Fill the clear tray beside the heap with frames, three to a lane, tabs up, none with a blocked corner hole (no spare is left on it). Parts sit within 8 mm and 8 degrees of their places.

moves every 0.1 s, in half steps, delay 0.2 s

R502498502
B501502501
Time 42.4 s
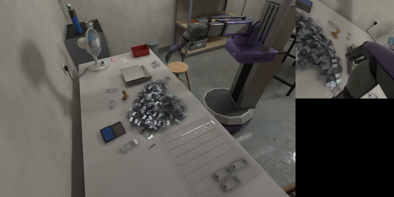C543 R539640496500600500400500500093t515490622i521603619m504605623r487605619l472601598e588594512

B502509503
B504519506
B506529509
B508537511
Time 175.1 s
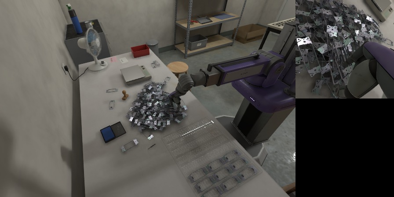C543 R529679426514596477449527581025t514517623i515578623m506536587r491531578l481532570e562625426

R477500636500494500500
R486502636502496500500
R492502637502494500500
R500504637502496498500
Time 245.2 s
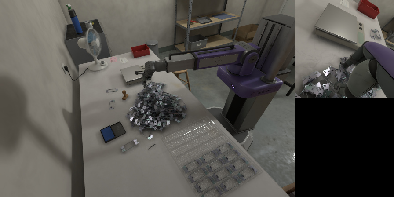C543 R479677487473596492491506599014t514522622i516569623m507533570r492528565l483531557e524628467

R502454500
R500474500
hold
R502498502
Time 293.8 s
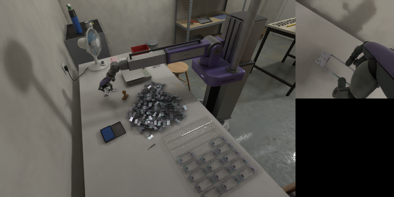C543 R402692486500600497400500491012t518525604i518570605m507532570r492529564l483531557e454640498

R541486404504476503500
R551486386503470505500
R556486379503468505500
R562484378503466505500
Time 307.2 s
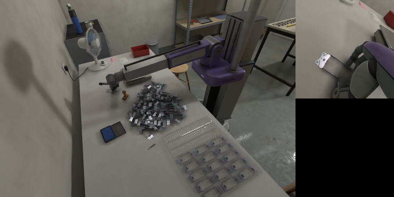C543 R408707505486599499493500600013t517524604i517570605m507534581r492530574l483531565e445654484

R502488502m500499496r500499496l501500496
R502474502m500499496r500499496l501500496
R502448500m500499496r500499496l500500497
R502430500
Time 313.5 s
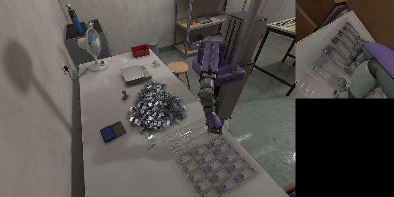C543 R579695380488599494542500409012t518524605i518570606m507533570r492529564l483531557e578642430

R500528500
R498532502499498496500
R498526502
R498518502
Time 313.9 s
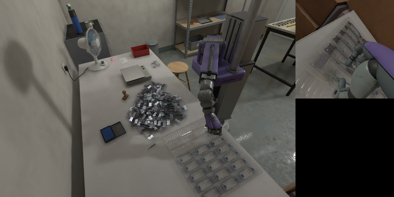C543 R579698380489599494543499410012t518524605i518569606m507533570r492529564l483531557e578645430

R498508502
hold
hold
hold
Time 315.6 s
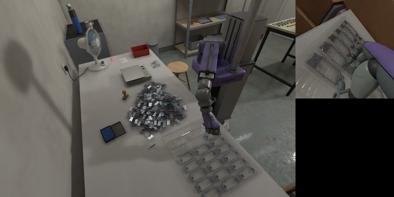C543 R573693379492600495539499408022t517519606i517577606m506536585r491531576l483530567e572640429

R373466502509532488500
R369472511509532488500l500501502
R368474517511532488500
R370476524511532488500l500501502
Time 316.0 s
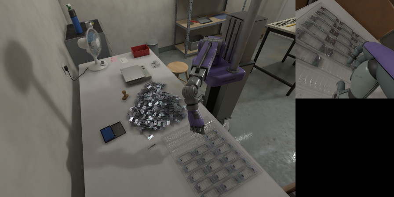C543 R550686379500600501519501402023t517519606i517577606m506536587r492531578l482531569e553635427

R371480530511532486500
R371482538511532486500
R372486545511532486500
R375488551511532486500
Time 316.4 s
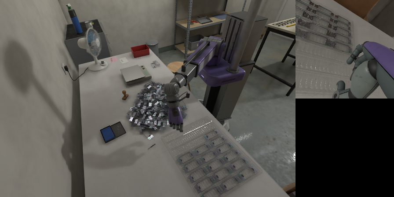C543 R525682385511599507499507400023t517519606i517577606m506536587r492532578l482532570e532631429

R378490556512534484500
R381492563512534484500
R384496567512532484500
R388498575510532484500
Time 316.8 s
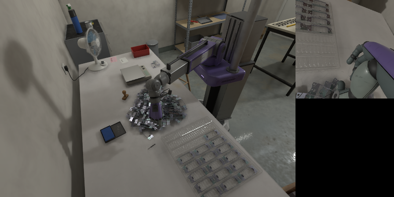C543 R501681396524597511478516404023t517519606i517577606m506536587r492532578l482532570e511629435

R391500579510532484500
R392502584512532482500
R398504587512532482500
R401506594512532482500
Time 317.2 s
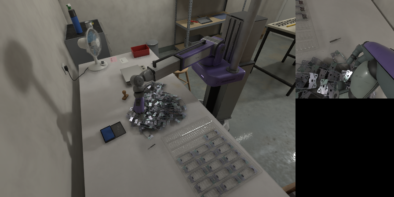C543 R483681408536593510462524411023t517519606i517577606m506536587r492532578l482532570e496629443

R406508597510532482500
R412510596510530482500
R422512590510528482500
R439510575509522488500
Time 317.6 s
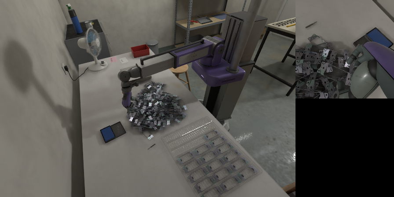C543 R463682428551586507447537424023t517519606i517577606m506536587r492532578l482532570e472630459

R463506551506514491500
R482500527
hold
R502496502500500500500
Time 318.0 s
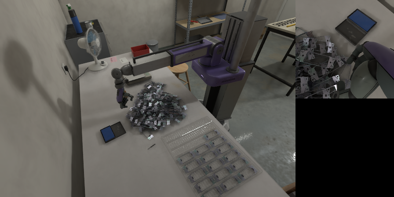C543 R454684439558581504442545432023t517519606i517577606m506536587r492532578l482532570e462632468

hold
hold
R502498500
hold
hold
R504498501
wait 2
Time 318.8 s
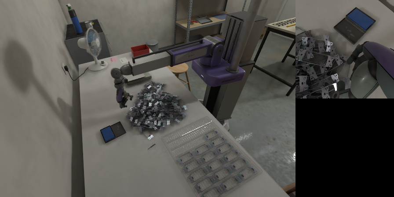C543 R454684439558581504442545432023t517519606i517577606m506536587r492532578l482532570e462632468

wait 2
Rt501498503i499503505
Rt501491510i498512512
Rt501481514i499521513
Rt499476512i500522507
Rt498480506i501513501
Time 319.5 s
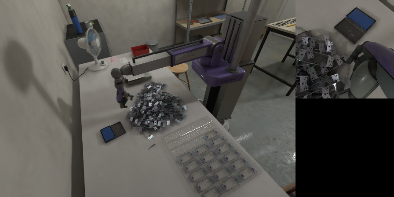C543 R454684439558581504442545432032t518514613i515585615m506536587r492532578l482532570e463632467

Ri500506499
hold
Ri500501500
Rt499502500i500499501
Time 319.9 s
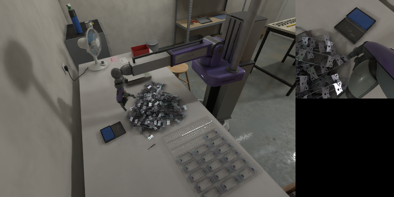C543 R454684439558581504442545432064t516491622i516603618m506536587r492532578l482532570e463632467

R500494498498500502500t499506500i500495502
R501490496496498501500t500509500i500493502
R502484490492498500500t500511500i500491503
R502482488490496500500t500511500i500490502
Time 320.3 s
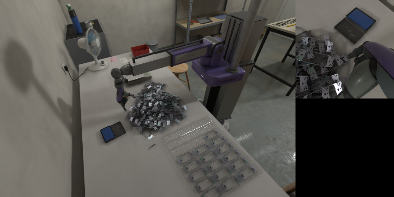C543 R454684438558582504442544431059t515494622i515600620m506536587r492532578l482532570e463631467

R501480484488494499500t500511500i500492502
R502482480486494499500t500510500i500491501
R504486480484494499500t500508500i500492501
R506492481482494498500t500506500i500491501
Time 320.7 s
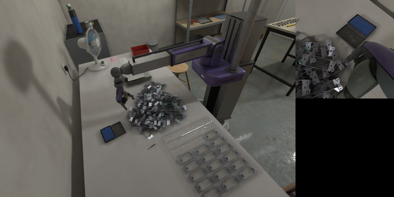C543 R454681435558582500444539427040t515508622i516589622m506536587r492532578l482532570e462630467

R508498481482494496500t500504500i500491500
R510504482483494494500t500504500
R512510482485494495500t499505500i499493500
R512516484485494495500t500507500i499497500
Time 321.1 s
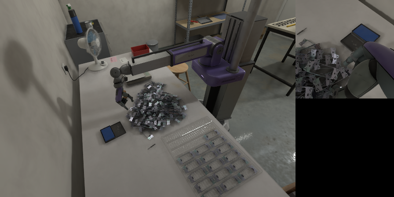C543 R455680431559580493448532421027t515515622i516578623m506536587r492532578l482532570e461633467

R513520486487496495500t500506500i499496500
R512522490489496494500t500501499i500494499m500500499
R512522492489496494500t500499500i500498500m500501500
R512524492489496494500t500501500m500500501
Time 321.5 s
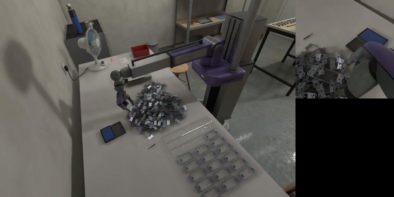C543 R457683428562578489452527417018t515521622i515573623m506536587r492532578l482532570e461637467

R511524494491498494500t501506499i501496500m500499500l501500500
R511522494493498494500t500501500i500501500m500499500l500500501
R509516496t500501500
R506512499496500497500m500501500
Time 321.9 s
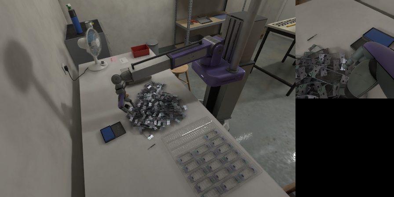C543 R459688425566574485455523414013t516524622i515569623m506536587r492532578l482532570e460645468

R504504501
hold
hold
hold
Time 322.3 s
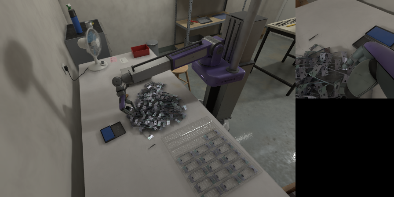C543 R460691425567572484456522413016t515524622i515572623m506537587r492532578l482532571e460648468

hold
hold
R501496504
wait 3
Rt500498500i500502500
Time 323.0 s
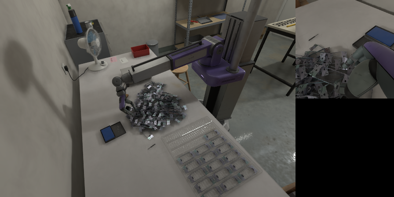C543 R460690425567572484456522413016t515524622i515572623m506537587r492532578l482532571e460648468

Rt500494500i500505500
Ri500505500
hold
hold
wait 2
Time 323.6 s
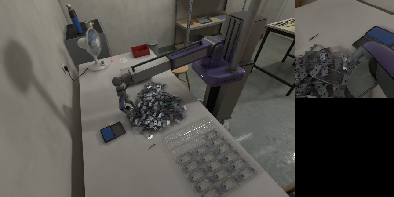C543 R460690425567572484456522413024t515518622i515577623m506537587r492532578l482532571e460648468

R504504503
R505512503
R509524504
R511532504
R511530504
R509522504
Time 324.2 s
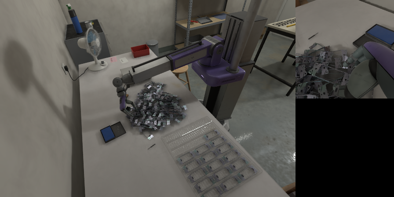C543 R461694425567572484456522413024t515518622i515577623m506537587r492532578l482532571e462651468

hold
hold
hold
R502498502t500503500i500498500
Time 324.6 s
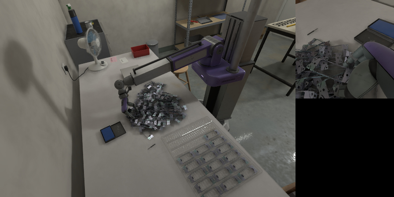C543 R463698426567572484456522413024t515518622i515577623m506537587r492532578l482532571e463654468

Rt500506500i500495500
Rt500509500i500492500
R500498500t500504500i500495500
Rt500501500i500497500
Rt500505498i501493499m500499498r500499498l501500498
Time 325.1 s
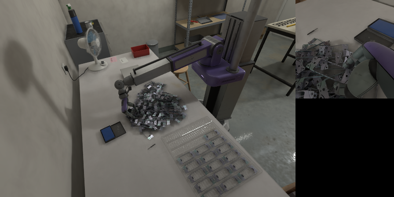C543 R463698426567572484456522413017t515523622i515573623m506537587r492532578l482532571e462654468

R502498502t501511497i501488498m500498496r500499496l502499496
Rt501512497m500498496
Rt501513497i501488498m500498496r500499496l502499496
Rm500498496r500499496l502500496
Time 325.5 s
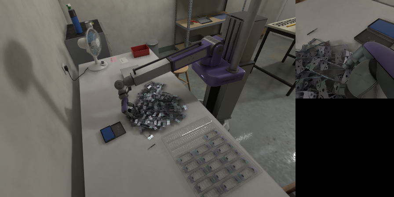C543 R462698425567572484456522413016t515522622i515571623m506536584r492531576l483531568e462654468

Rm500498496r500499496l501499496
Rm500499496r500499496l501499496
Rm500499496r500499496l501500497
Rm500499496r500499496
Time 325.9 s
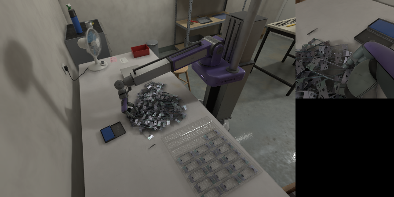C543 R462698426567572484456522413015t515523622i515571623m506533580r492530572l484530563e462654468

R500490502m500499496r500499496l500500498
R498476502m500499496r500499496l500500498
R494448499m500499496r500500496
R494416499
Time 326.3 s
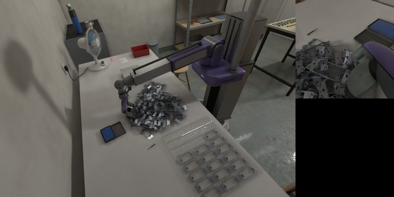C543 R462697426567572484456522413014t515523622i515571623m507532574r492528568l484530559e462653468

R496404499m500500497r500500497l500501499
R500414502
R502442502
R502472502
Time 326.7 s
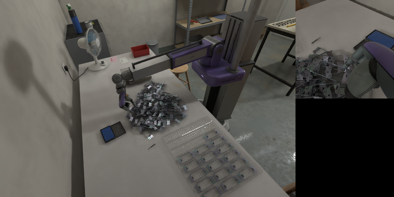C543 R461681425567573484455522413014t515523622i515571623m507532571r492528565l483531557e461639468

Rr499501498
hold
hold
hold
